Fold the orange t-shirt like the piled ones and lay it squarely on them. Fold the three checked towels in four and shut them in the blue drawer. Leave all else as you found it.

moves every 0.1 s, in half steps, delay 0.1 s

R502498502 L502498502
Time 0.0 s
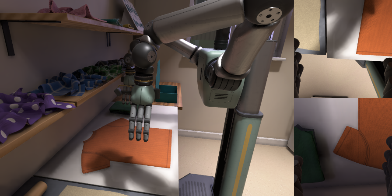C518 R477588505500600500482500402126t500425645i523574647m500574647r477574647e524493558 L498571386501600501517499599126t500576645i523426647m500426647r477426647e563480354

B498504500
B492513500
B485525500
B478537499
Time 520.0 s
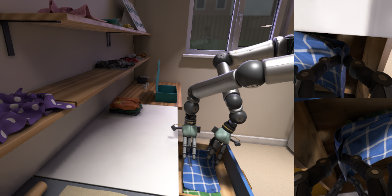C518 R586641447454589503482494402001t500484643i523587641m500503645r477584642e610529504 L559639451503600493518506598000t500509643i523416642m500491645r477415642e595529404

Rt500486502m500524502r500511491 L502498498502500500500t500519501i500488491m500479502r500491493
Rt500493501m500511501 Lt500509501m500491501r500494495
Rm500502500 Lm500498500
Ri500504497m500499500r500502498 Lm500501500
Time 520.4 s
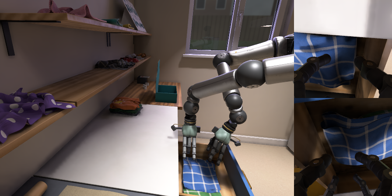C518 R587641447454589503482494402038t500472645i523597634m500528646r477600631e610529504 L558639451503600494518505598038t500528645i523398630m500472646r477399631e595529404

Rr500502498 Lt500499500
Ri500504496
Ri500503497
Rr500502498
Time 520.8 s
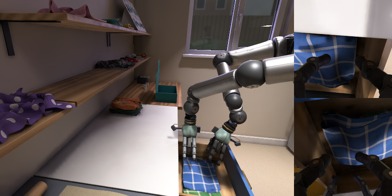C518 R586641447454589503482494402038t500472645i523600631m500527646r477598633e610529504 L558639451503600494518505598038t500529645i523397629m500473646r477398630e595529404

Rr500505496
hold
Rr500506494
Rr500503497
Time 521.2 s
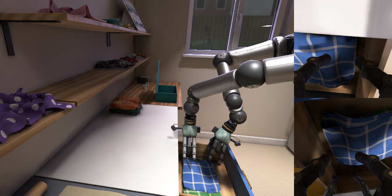C518 R586641447454589503482494402038t500472645i523602629m500527646r477599632e610529504 L558639451503600494518505598037t500528645i523397629m500473646r477398630e595529404

Rr500503497
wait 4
R502498498 L503498495
hold
hold
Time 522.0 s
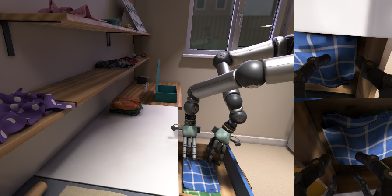C518 R586641447454589503482494402038t500472645i523602629m500527646r477600631e610529504 L558639450503600494518505598037t500528645i523397629m500473646r477398630e594529403

hold
R502486500502500500500t500496500m500503500 L504484499500500502500t500504500m500497500
R502470500 L503468497502500502500t500507500m500493500
R502454500504500499500m500503500 L503452495504500501500t500509500m500492500
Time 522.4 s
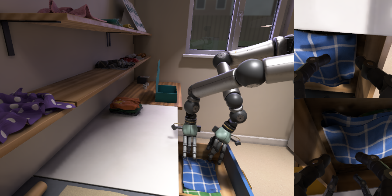C518 R586639447454589504482495402041t500470645i523602629m500528646r477600631e610529504 L559637451502600495518505598040t500530645i523397629m500472646r477398630e593528402

R502442500506500501500e490472494 L503438495504500501500
R503432503506500501500e489462496 L505428495505500503500t500504500
R503426505506500501500e489456496 L503424495507500503500
R502426510511494502500e489454494 L501422494508496508500
